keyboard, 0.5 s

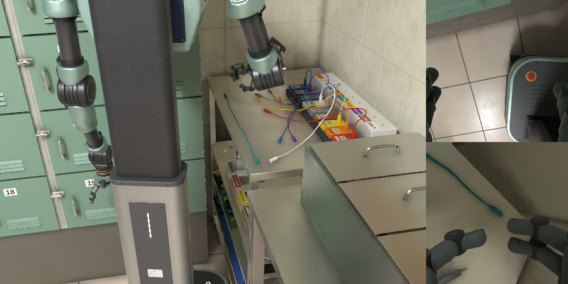R 83 675 1688, -55 73 41, -58 -69 44, 21, tips 0 -19 130, 12 18 130, -12 19 131. L -431 1033 1396, -2 99 15, 99 3 -10, 126, tips 0 75 145, 12 -74 147, -12 -74 147. Base. Camera 1641, -1 49 87, 100 3 0

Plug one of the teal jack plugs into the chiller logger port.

R> a37 f22 w51 q35 l29
